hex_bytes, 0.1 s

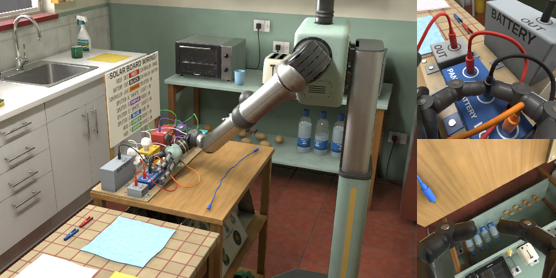R 169 843 2207, -2 81 59, -78 -38 50, 20, tips 0 -19 129, 23 103 129, 0 19 130, -23 95 135. L -229 877 1856, -76 34 -55, -58 1 81, 5, tips 0 14 130, 23 -78 145, 0 -9 131, -23 -78 145. Base. Camera 947, 0 37 93, 100 -1 0

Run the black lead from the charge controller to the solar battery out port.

800800800800800800D70800800800800800800800800800800800800800800800800800800FFF800800800800800800800800800800800800800800800
